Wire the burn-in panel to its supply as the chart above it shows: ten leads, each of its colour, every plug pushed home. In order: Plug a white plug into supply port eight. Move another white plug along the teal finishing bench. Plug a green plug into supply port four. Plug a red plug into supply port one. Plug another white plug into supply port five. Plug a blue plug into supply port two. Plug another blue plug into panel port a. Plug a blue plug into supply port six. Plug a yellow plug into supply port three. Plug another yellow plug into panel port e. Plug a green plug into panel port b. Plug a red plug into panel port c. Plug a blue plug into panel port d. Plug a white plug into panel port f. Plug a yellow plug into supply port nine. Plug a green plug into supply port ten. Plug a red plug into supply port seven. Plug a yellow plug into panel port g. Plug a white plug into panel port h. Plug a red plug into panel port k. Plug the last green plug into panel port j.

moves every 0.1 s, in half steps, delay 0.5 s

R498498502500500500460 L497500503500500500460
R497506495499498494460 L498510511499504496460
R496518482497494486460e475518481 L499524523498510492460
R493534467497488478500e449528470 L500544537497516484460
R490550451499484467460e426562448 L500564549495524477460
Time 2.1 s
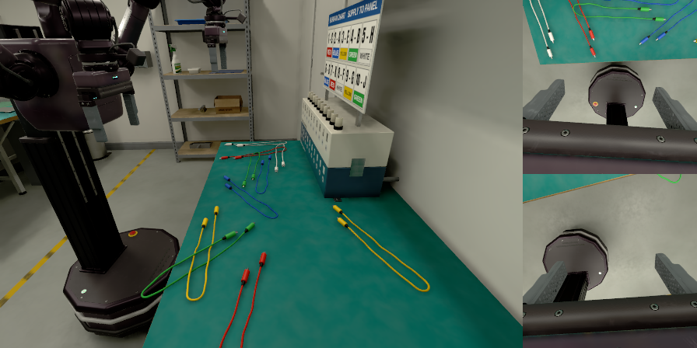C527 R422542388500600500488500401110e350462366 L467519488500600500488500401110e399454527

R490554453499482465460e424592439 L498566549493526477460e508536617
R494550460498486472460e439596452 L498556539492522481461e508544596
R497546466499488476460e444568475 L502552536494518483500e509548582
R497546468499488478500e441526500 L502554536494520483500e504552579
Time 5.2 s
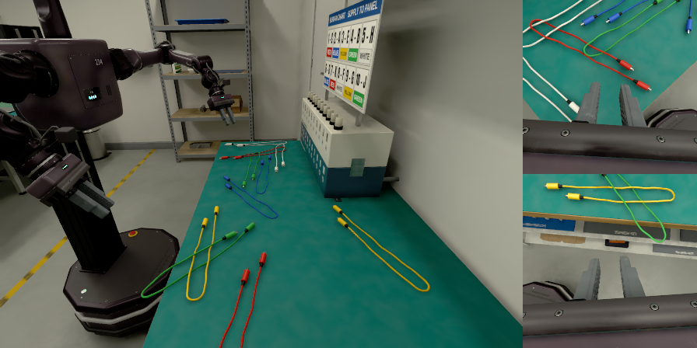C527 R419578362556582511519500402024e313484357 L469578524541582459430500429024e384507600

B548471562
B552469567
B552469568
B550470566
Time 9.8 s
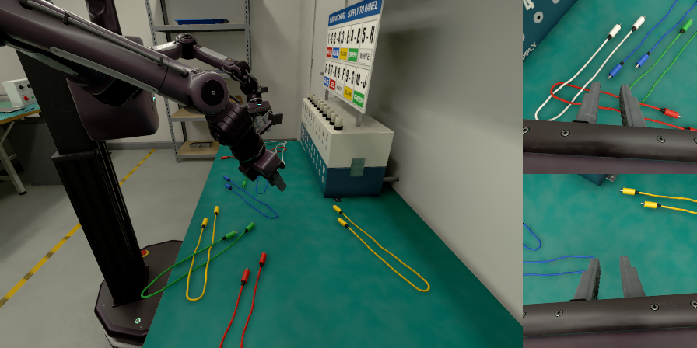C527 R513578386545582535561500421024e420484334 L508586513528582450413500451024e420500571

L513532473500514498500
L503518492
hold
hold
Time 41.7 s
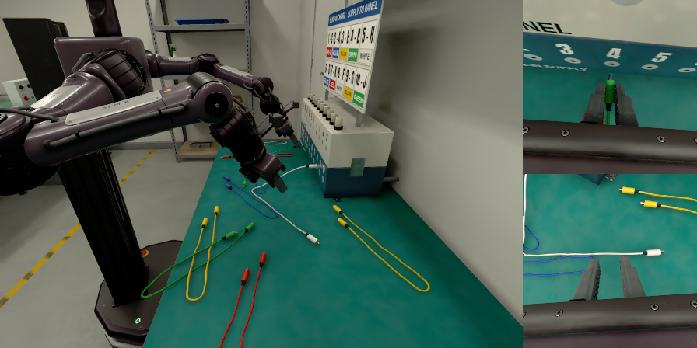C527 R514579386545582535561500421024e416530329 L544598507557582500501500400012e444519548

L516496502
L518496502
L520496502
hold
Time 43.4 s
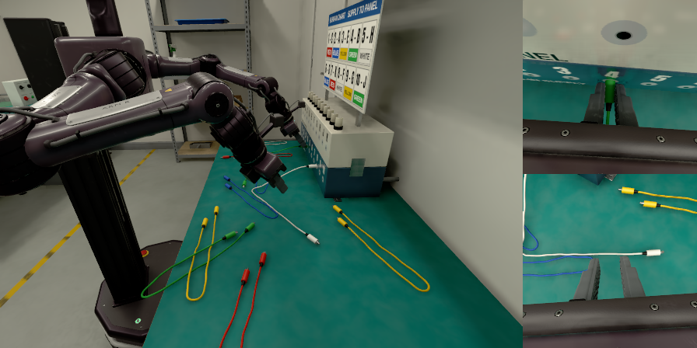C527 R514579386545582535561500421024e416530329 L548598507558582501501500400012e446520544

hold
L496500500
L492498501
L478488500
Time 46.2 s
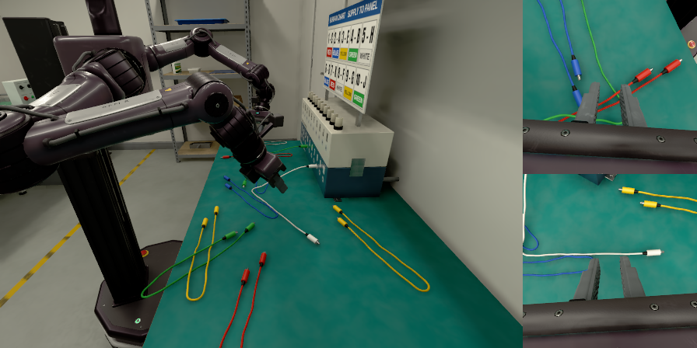C527 R514579386545582535561500421024e416530329 L491592505470586459419500559025e442495546

L478528500500530500500e514516477
L488520503500514500500e509512485
Le503502492
hold
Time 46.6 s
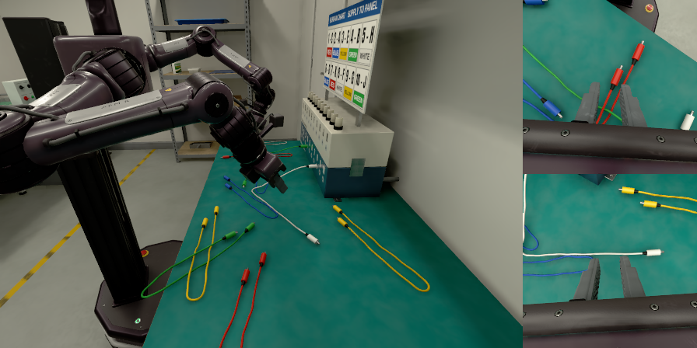C527 R514579386545582535561500421024e416530329 L482595505456587478456500590025e446495538

hold
hold
hold
L496512498
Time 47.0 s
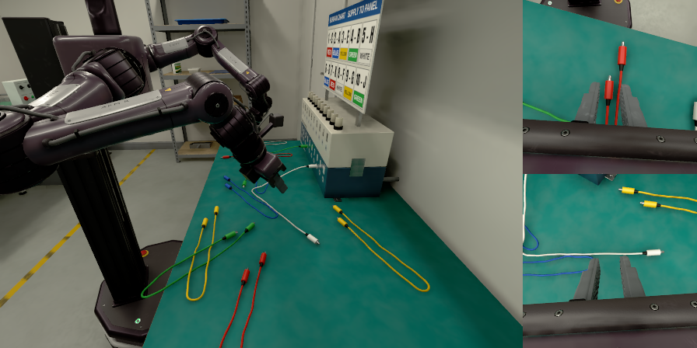C527 R514579386545582535561500421024e416530329 L477600505452587491482500598025e448496533

L494526499500498500500
L494532499
L494532501e506532503
L496528498e506534503
L496524500e506530497
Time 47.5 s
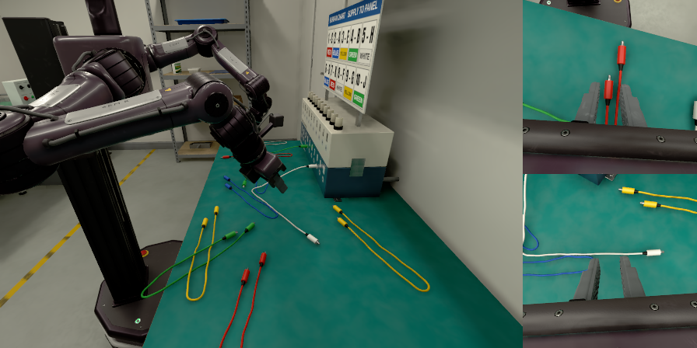C527 R514579386545582535561500421024e416530329 L477600505452587491482500598025e448495533

L498514500
hold
L496502502500498498475
hold
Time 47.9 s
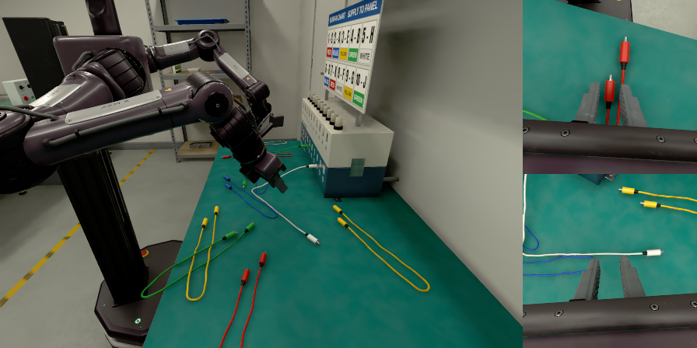C527 R514579386545582535561500421024e416530329 L476606504452587490481500598025e449501534

L496502500500500500500
hold
hold
L498502498
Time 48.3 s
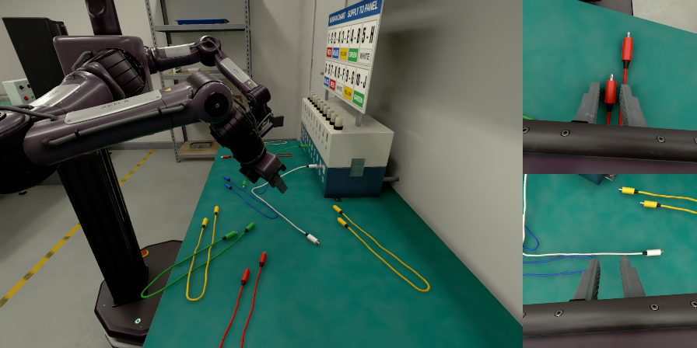C527 R514579386545582535561500421024e416530329 L476609504452587491481500598025e450504534

hold
hold
L500482498
L502460498498496500500
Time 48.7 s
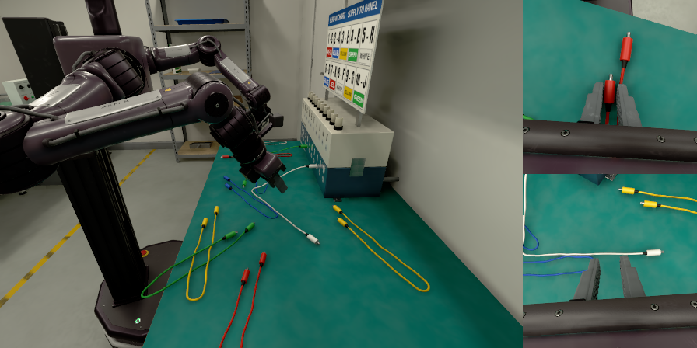C527 R514579386545582535561500421024e416530329 L476609505452587491480499598012e450504534

L507440505500484500500
L517430514500470500500
L530424523498452502500
L541424528498438502500e476478538
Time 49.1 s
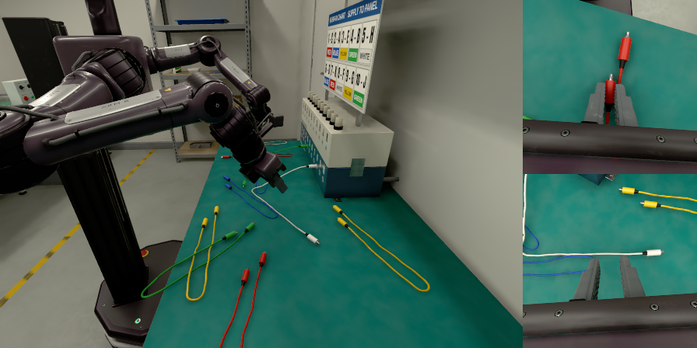C527 R514579386545582535561500421024e416530329 L476609505452587491480499598011e450504534

L545432530498434502500e472480541
L543444530498432502500e472496545
L541460532498432500500e469512553
L539478532498432500500
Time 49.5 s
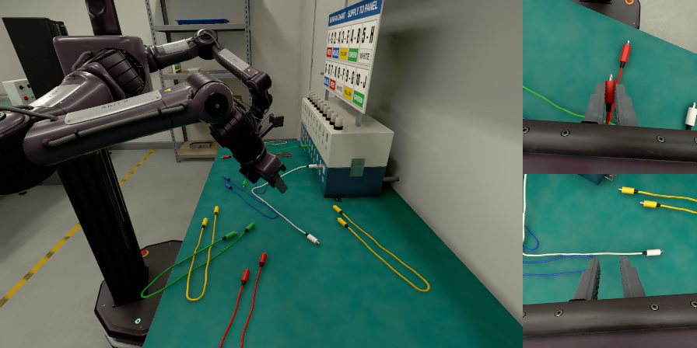C527 R514579386545582535561500421024e416530329 L481594507455587480459500591011e446497541

L539494532498432500500
L541502534498432500500
L539506534498430500500
L539508532498430500500
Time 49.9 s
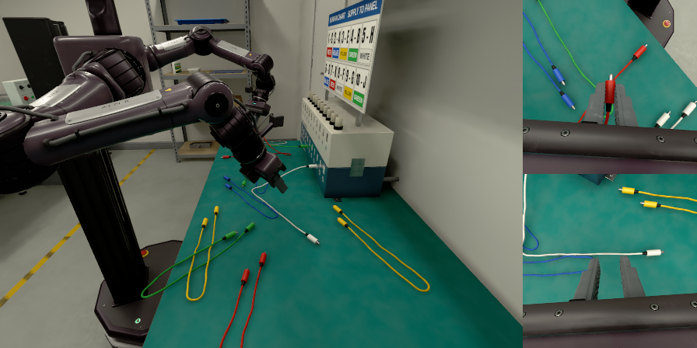C527 R514579386545582535561500421024e416530329 L491581514471586459419500558011e438495552

L539508532498432498500
L539510532498432498500
L539512534498430500500
L539512534498430500500
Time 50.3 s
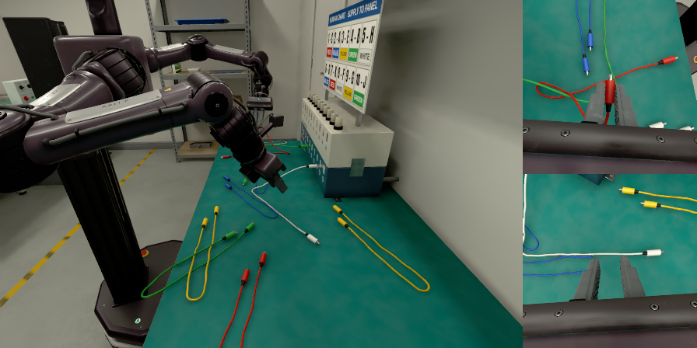C527 R514579386545582535561500421024e416530329 L499581520492586449401500516011e432501562

L539514532500432498500
L539516532500432498500
L539518532500430498500
L539520532500430498500
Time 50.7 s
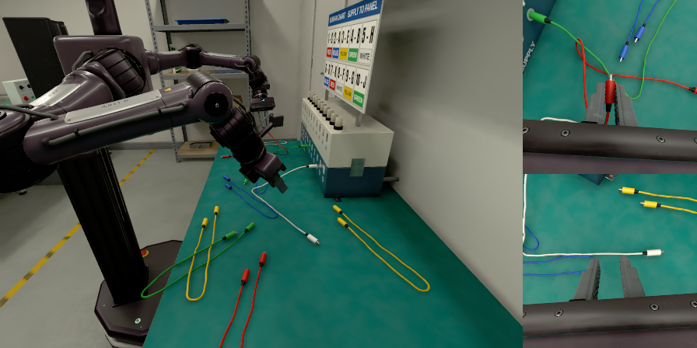C527 R514579386545582535561500421024e416530329 L509584528522585452409500458011e420512572

L539520532500432496500e515518491
L541520532500434496500e527512483
L543522528500444498500
L546524520500456498500
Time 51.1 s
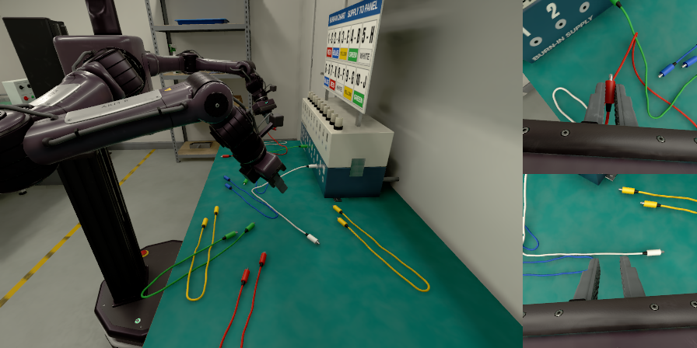C527 R514579386545582535561500421024e416530329 L519587536544585469443500418011e416518575

L547524512500474498500
L547522506500488500500
L543518504
L534514501
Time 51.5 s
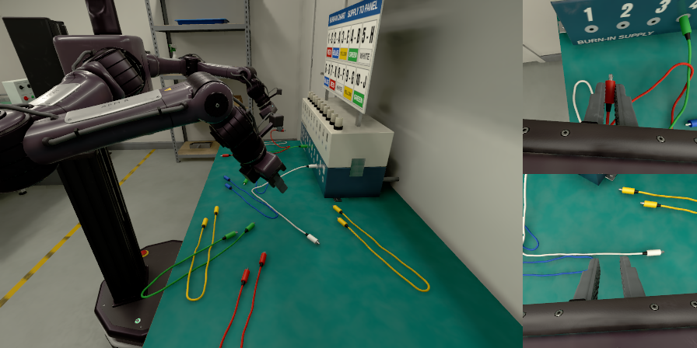C527 R514579386545582535561500421024e416530329 L528592543554584493488500401011e421522572

L518508500
hold
hold
hold
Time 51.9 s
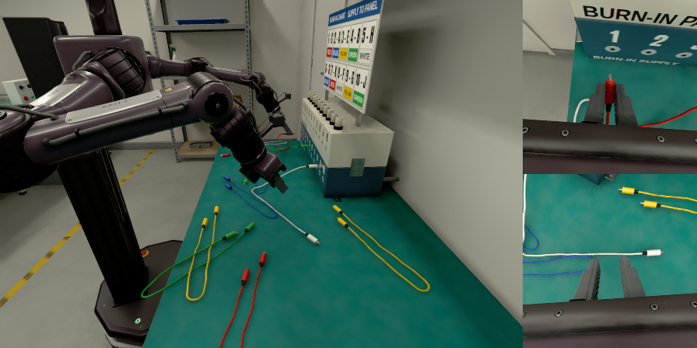C527 R514579386545582535561500421024e416530329 L539598544555584500501500400011e430525564

hold
L506496501
L512494501
L514494499
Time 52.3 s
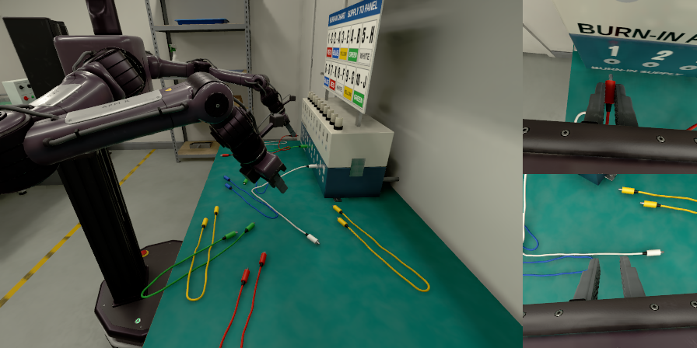C527 R514579386545582535561500421024e416530329 L542599544555584501501500400011e432526562

L514496501
L514498501500500498500
L514498501
L514498501
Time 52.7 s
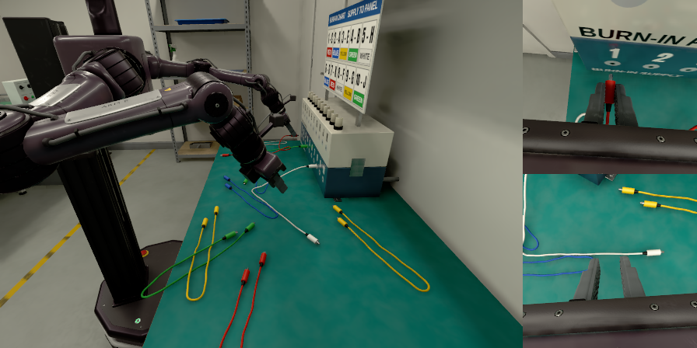C527 R514579386545582535561500421024e416530329 L543599544555584500501500400011e432526561

L516496500
L518496502
L520496502
hold
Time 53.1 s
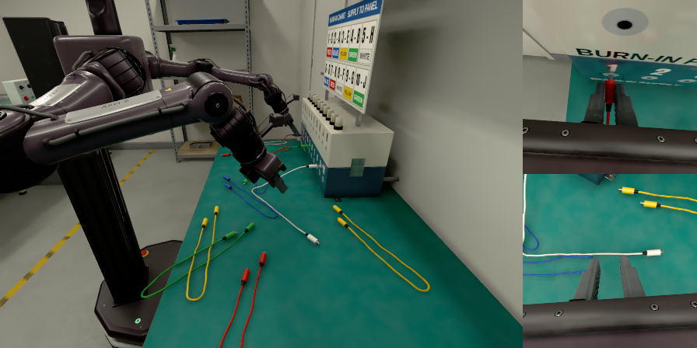C527 R514579386545582535561500421024e416530329 L546598544555584501501500400011e435525558

L512496503
L500496502
L492496501
L492496501
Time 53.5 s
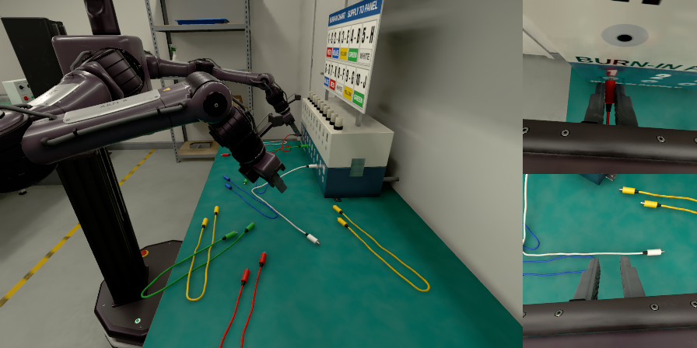C527 R513579386546582535561500421024e416530329 L547598544554584500501500400011e438525556

hold
hold
hold
L494496501500500500513
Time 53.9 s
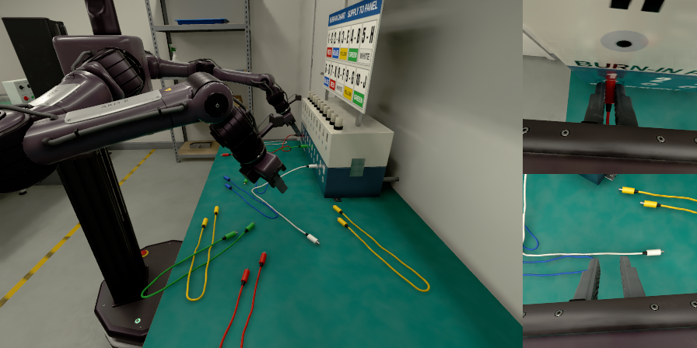C527 R514579386545582535561500421024e416530329 L548599544555583501501500400011e437526557

hold
L492496501
hold
hold
hold
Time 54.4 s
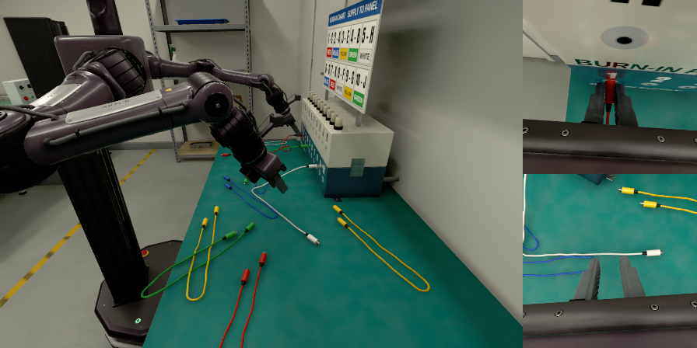C527 R514579386545582535561500421024e416530329 L548599544556583501501500400011e437526557

hold
hold
hold
L498500500
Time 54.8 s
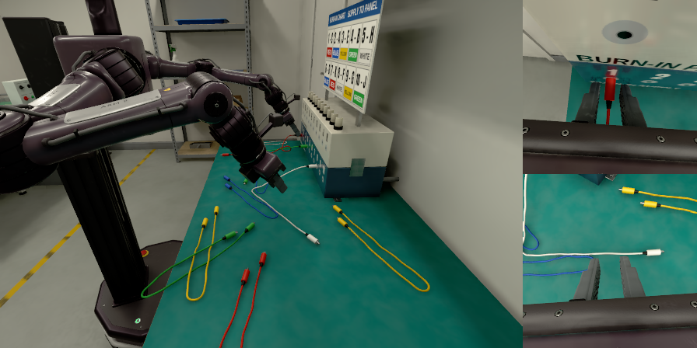C527 R513579386545582535561500421024e416530329 L547598544556583501501500400024e436526558

hold
hold
hold
L480488500e491490513
L460478500500502500500
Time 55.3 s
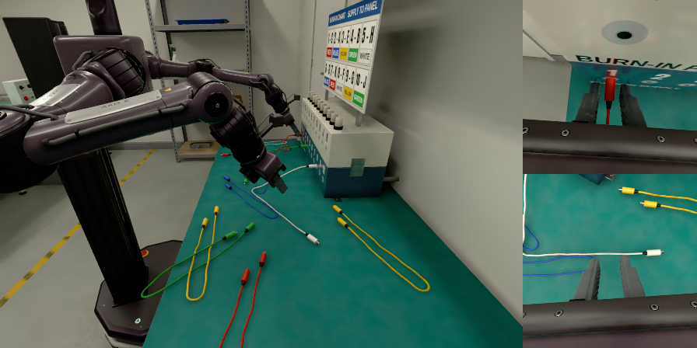C527 R514579386545582535561500421024e416530329 L547598544555583501501500400024e436526557

L442472501500508500500
L434470500500516500500
L432472500500536502500
L434480498500554504500
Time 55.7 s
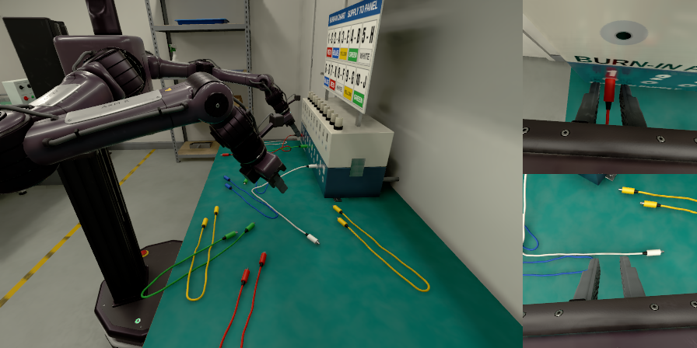C527 R514579386545582535561500421024e416530329 L547598544555583501501500400024e436526557

L440490498500564504500e466480525
L448494499500568504500
L452496499500570504500
L451498497502570504500
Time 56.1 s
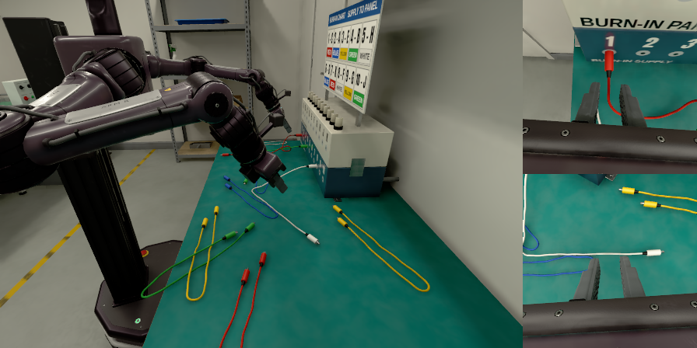C527 R513579386545582535561500421024e416530329 L533592544555584493486501401024e424522569

L451498497502570504500
L452498499504570504500
L452500499504568502500
L452502499504568502500e541468468
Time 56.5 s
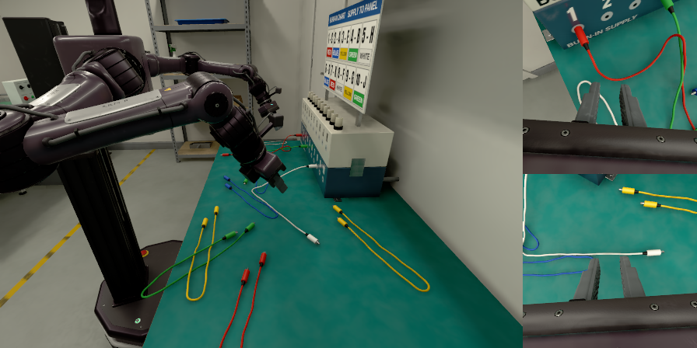C527 R514579386545582535561500421024e416530329 L522590544545585472446501416024e418519573

L452502499504568502500e546462459
L452500499504570502500
L451504497504570500500
L451506497504568500500
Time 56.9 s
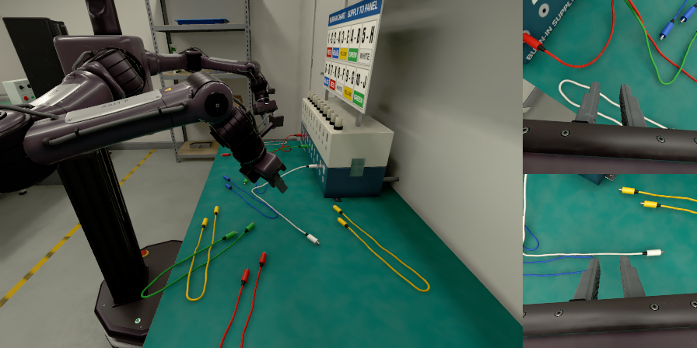C527 R514579386545582535561500421024e416530329 L512590543522587456411501455024e421514572

L450506499506568499500
L450506499506570497500
L450508499504570498500
L450508499502568498500
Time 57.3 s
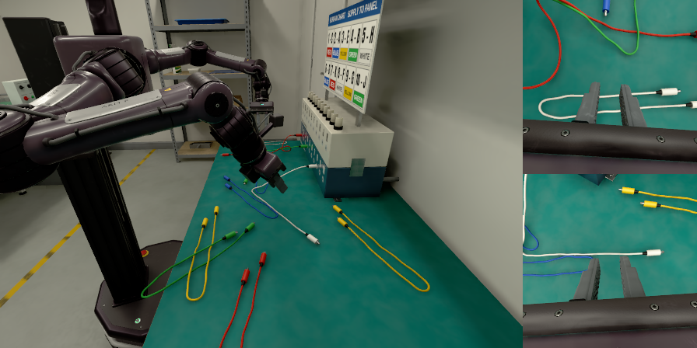C527 R514579386545582535561500421024e416530329 L501591542494588454401500513024e432505562

L450508499502568498500
L450510499504568496500e508480481
L452512499504568496500
L454516498502564496500e501486492
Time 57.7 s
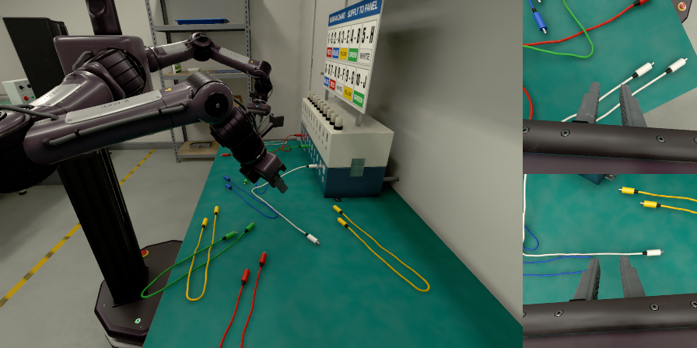C527 R514579386545582535561500421024e416530329 L490593542474590466421500561024e438499554

L466522499500546498500e502506500
L480526500500526498500
L490518499
L496506500500502500500
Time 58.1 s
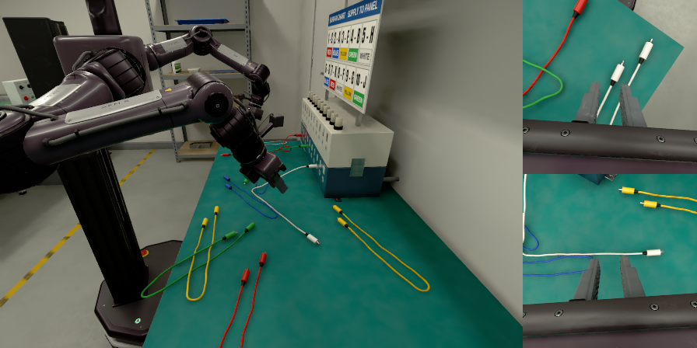C527 R514579386545582535561500421024e416530329 L480595541463592485462500593024e438493551

hold
hold
L496512500
L496524502e506526503
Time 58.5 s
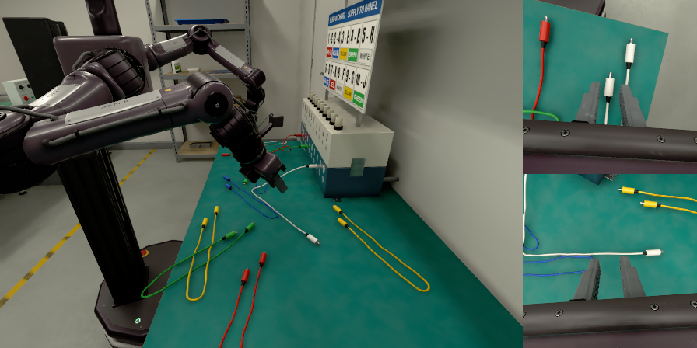C527 R514579386545582535561500421024e416530329 L475600541461592494485500599024e438494552

L496530502e507534505
L496532500e508532501
L498530500
L498524500
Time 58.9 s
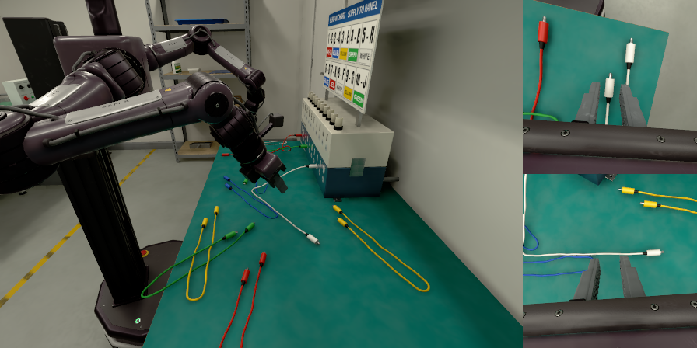C527 R514579386545582535561500421024e416530329 L475601541461592494485500599024e438495552

L498514500
hold
hold
L496498500500500500476
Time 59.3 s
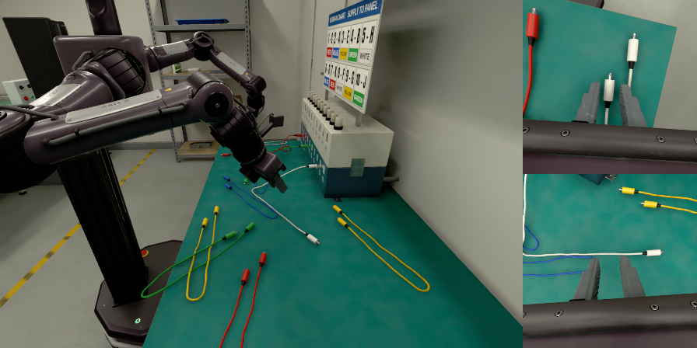C527 R514579386545582535561500421024e416530329 L475607541461592494485500599024e439500553

hold
hold
hold
hold
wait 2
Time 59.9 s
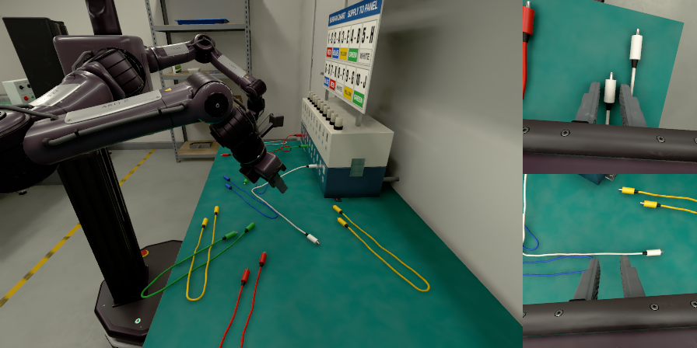C527 R514579386545582535561500421024e416530329 L475610541461592494485500599024e440502552

hold
L498480500
L500458500500496500500
L509440493500484500500
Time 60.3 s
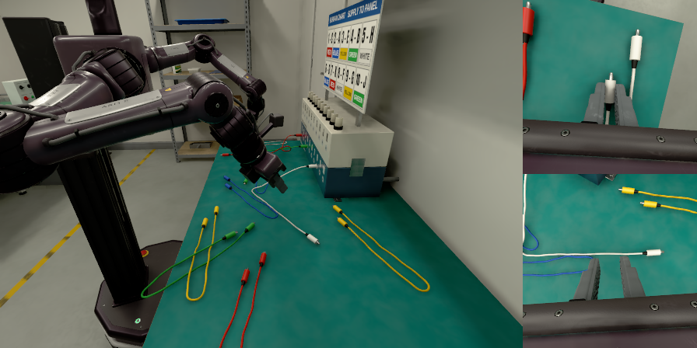C527 R514579386545582535561500421024e416530329 L475610541461592494485500599011e440502552

L519430484500470500500
L532424477500452500500
L541424470500438500500e494480499
L545432468500432500500e492482501
L545444466500430500500e490486505
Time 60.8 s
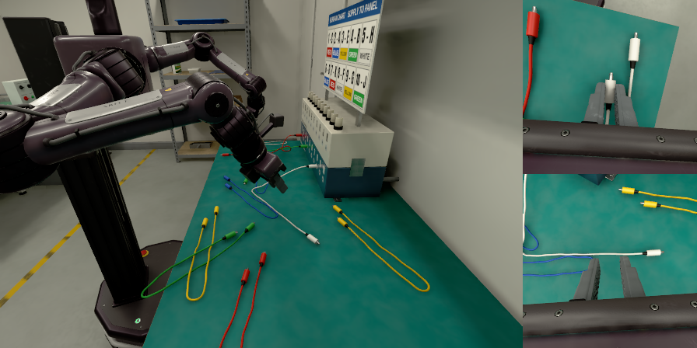C527 R514579386545582535561500421024e416530329 L475606541461592494484500599011e439499553

L543462464498430500500e487500515
L543478462498430500500e486516523
L541494462500430500500e485530530
L539504462500430498500e485536530
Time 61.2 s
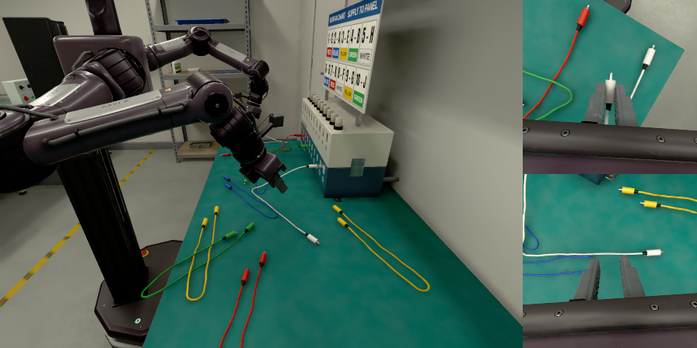C527 R514579386545582535561500421024e416530329 L482590536466592481451500587011e436494554

L541506462500430498500
L541508462500430500500
L541510462500430500500
L539510462500430498500
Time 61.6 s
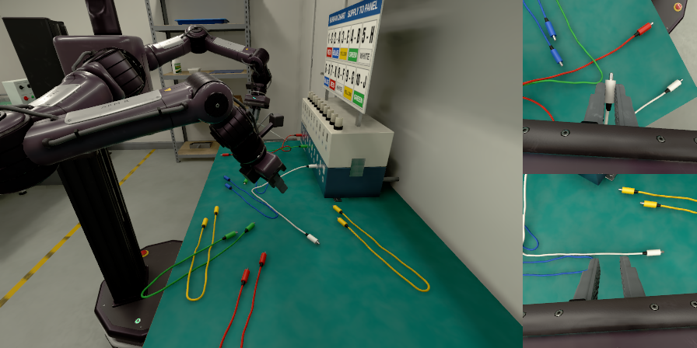C527 R514579386545582535561500421024e416530329 L494581527482592465410500544011e432495559

L539512462500430498500
L541512462500430500500
L541514462500430500500
L541516462500430500500
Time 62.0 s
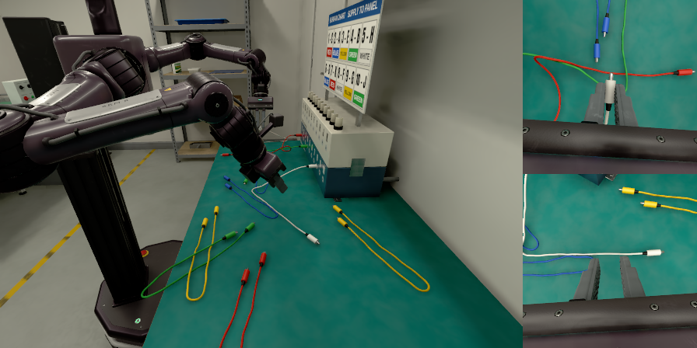C527 R514579386545582535561500421024e416529329 L503582518502592462400499493011e430503564

L539518462500430500500
L539518462500430500500
L539520462500430498500
L541522462500432498500
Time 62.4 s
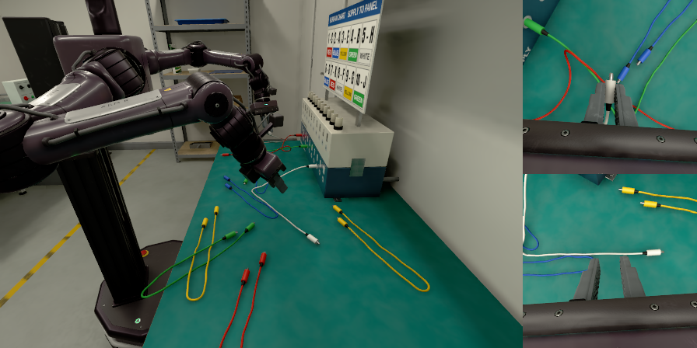C527 R514579386545582535561500421024e416529329 L512585511520592467414500448011e431509564

L543524468500442500500e547514425
L546524476500456500500e543510422
L549522487500472498500
L548520495500486498500
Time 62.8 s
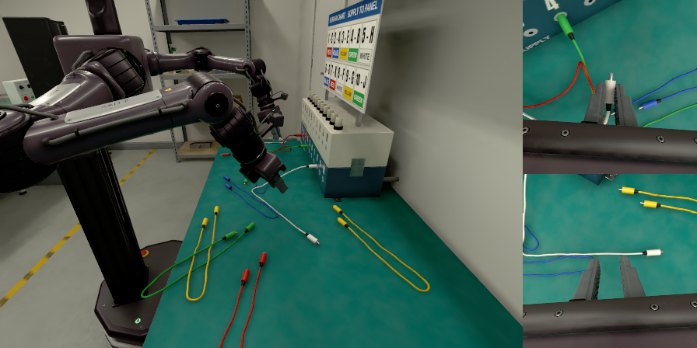C527 R514579386545582535561500421024e416529329 L522590501535592484459500409011e440516554

L542518502
L534514501
L520506500
hold
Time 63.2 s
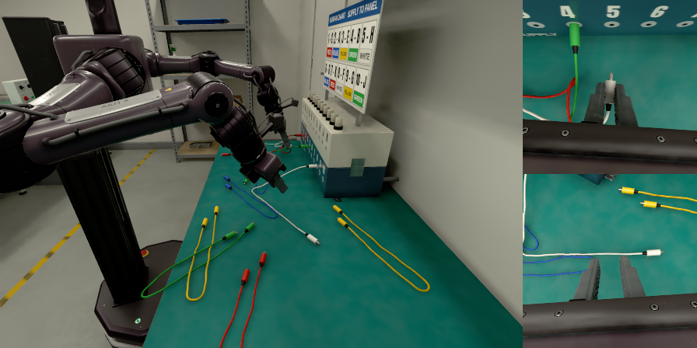C527 R514579386545582535561500421024e416529329 L531595495538592498495500400011e447518542

L496498502
hold
hold
hold
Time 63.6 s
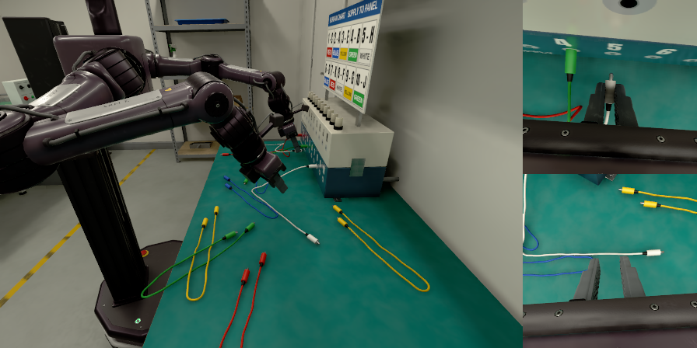C527 R514579386545582535561500421024e416530329 L541599494538592500501500400011e451520531

L506498501500500498500
L514498503500500496500
L514498503
L512498501
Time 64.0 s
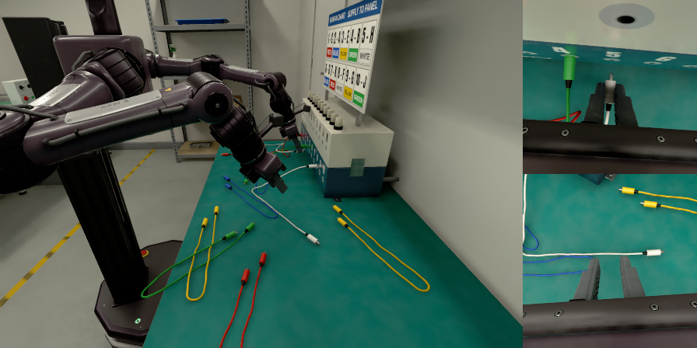C527 R514579386545582535561500421024e416530329 L542599494539592500501500400011e452521530

L514498501
L514498501
L516496502
L518496502
